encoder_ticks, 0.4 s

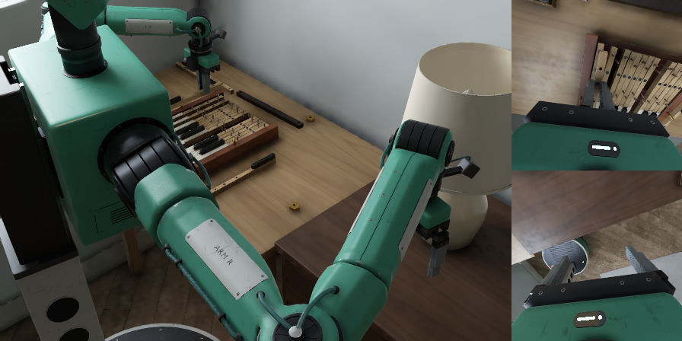R joints 18 88 -5 120 -85 102 -149, 417 -479 1058, 0 0 -100, 0 -100 0, 110. L joints 39 78 -50 107 -101 85 -141, 477 491 876, -4 0 -100, 21 -98 -1, 11. Torso joints 640. Base. Camera -147 -1037 1824, 36 71 -61, 87 -49 -5
2251,3047,1988,3418,1077,3208,356,110,2495,2932,1485,3267,898,3019,440,11,640,0,0,2048

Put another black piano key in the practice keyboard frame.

2251,3048,1988,3417,1077,3207,356,110,2491,2908,1475,3255,877,3013,420,0,640,0,0,2048
